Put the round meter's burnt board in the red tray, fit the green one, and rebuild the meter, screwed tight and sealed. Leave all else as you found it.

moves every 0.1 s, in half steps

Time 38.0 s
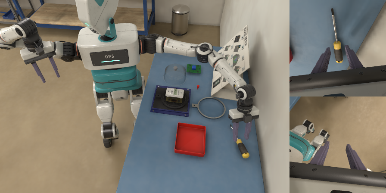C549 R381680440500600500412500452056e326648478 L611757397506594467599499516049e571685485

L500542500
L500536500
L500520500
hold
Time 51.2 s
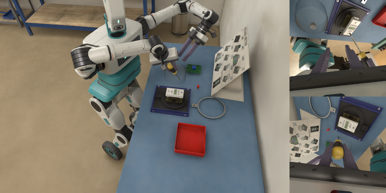C549 R529700471533587537406528518029e435637421 L543710507446579472528485405051e557673595

R496500506528564542500e512478532 L504554606520546430500
R496502504522568540500 L506552604520546432500
R496502504514570538500e512480534 L506546600518544434500
R496502504512572540500e518490522 L506534580516536446500
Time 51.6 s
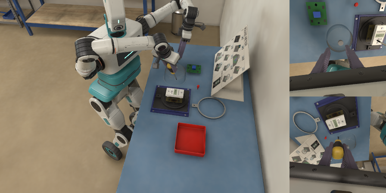C549 R528700472525590535425495566029e438632428 L545721529487599495489494401051e552672604

R496500504512572540500e520494520 L506524556512526462500
R496502502512572540500e522496518 L504514530508514480500
R496502504512572538500e522500516
R496500504510572536500e518496520
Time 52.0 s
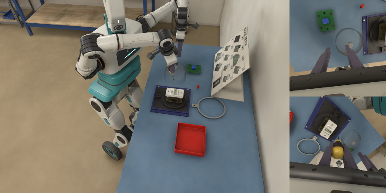C549 R527701473516593532477472593029e443631432 L545723535500600500480500402051e550672608

R496500502506574532500e514494520
R496500502500576530500e512496518
R496502502498578528500e514498518
R498502502496578528500e516494524
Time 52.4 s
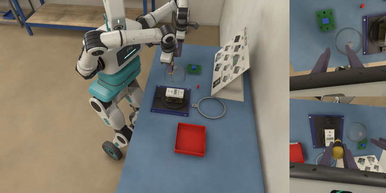C549 R526701473511596524538473588029e446630436 L545723535500600500480500402051e550672608

R496500502496578528500e520496526
R496500502498580528500e520500518
R496500502498580524500e518500520
R498500502494580518500e510496522
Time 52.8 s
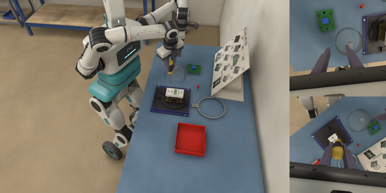C549 R526701474504598517586488550029e450630441 L545723535500600500480500402051e550672608

R500500502490580512500e504494518
R500500502490582510500e504494516
R498500500490582510500e504494524
R498502500490582510500e508496526
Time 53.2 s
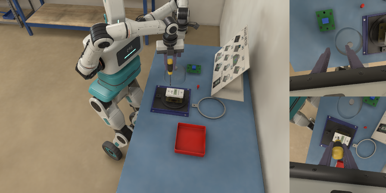C549 R525701474504600507599497490029e451628446 L545723535500600500480500402051e550672608

R498502500490578510500e514500518
R498504502492560506500
R498508502494540504500
R498506502498522502500
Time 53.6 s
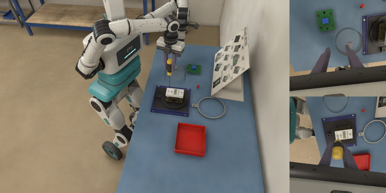C549 R525703475500600500588500452029e453628451 L545723535500600500480500402051e550672608

hold
hold
hold
hold
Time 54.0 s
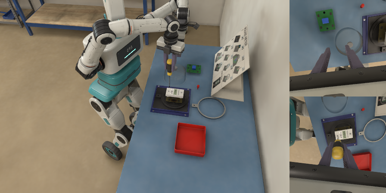C549 R525703474501600500587500451029e453627451 L545723535500600500480500402051e550672608

R498506500500516502500
R498514500500536502500
R498520500500550500500
R496522498500556500500
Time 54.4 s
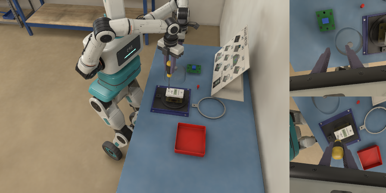C549 R524706474500600500569500428029e453627453 L545723535500600500480500402051e550672608

R496518500500548500500
R498514500500536500500
R500514500500518500500
R500514500500498500500
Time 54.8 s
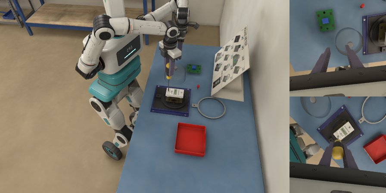C549 R524709474500600500552500414029e453626456 L545723535500600500480500402051e550672608

R498510498500454500500
R498508496498412500500
R498508496498392502500
R500508494500388502500
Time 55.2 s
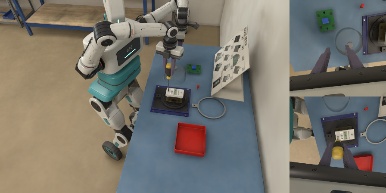C549 R524710474500600500593500463029e454628449 L545723535500600500480500402051e550672608

R500508494500390502500
R500506494500390500500
R500506496498388500500
R500506496498396500500
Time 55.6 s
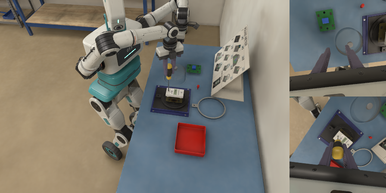C549 R524710474501600500590500543029e457635440 L545723535500600500480500402051e550672608

R500506496500436502500
R500506496500478502500
hold
R498506498498498500500
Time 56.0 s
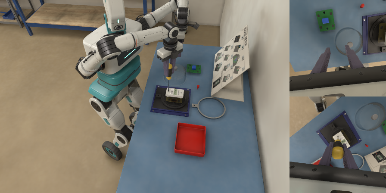C549 R524710473500600501581499559029e458637437 L545723535500600500480500402051e550672608

hold
hold
R502506498498454502500
R502506498498406502500e514524484
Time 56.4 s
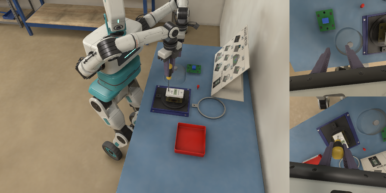C549 R524710474500600500564500577029e459638436 L545723535500600500480500402051e550672608

R502506496498392500500
R502506496498390500500
R502506496498390500500
R502506496498390500500
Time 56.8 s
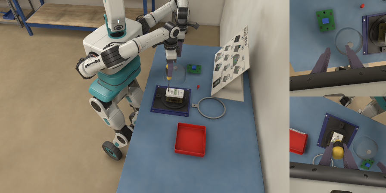C549 R525710474500600501487499599029e462644431 L545723535500600500480500402051e550672608

R502506498498390500500e516526486
R504506498498390500500
R504506498498390500500
R502506498498390500500
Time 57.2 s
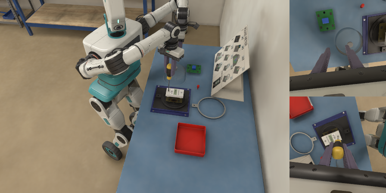C549 R525709474500600501418499557029e465650428 L545723535500600500480500402051e550672608

R502506500498390498500e512524492
R502506500498390498500
R502508500498390500500
R500508500498390500500
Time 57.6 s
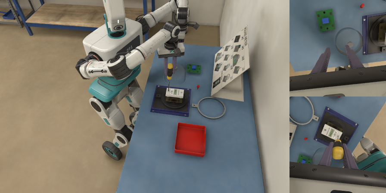C549 R525709474500600500402500478029e468656427 L545723535500600500480500402051e550672608

R500508500500390498500e508522492
R500508498500390498500
R500508500500390500500e506518494
R500508500498390500500e500504498
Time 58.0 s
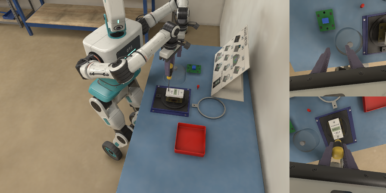C549 R525709475500600500450500413029e470660426 L545723535500600500480500402051e550672608

R498508500500390500500e502506496
R498508498500398500500
R500508498500436500500
hold
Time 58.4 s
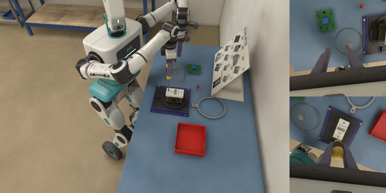C549 R524709474500600500507500400029e470661425 L545723535500600500480500402051e550672608

hold
hold
R500498500500506500500e498492504
R500492502500520500500e490474508
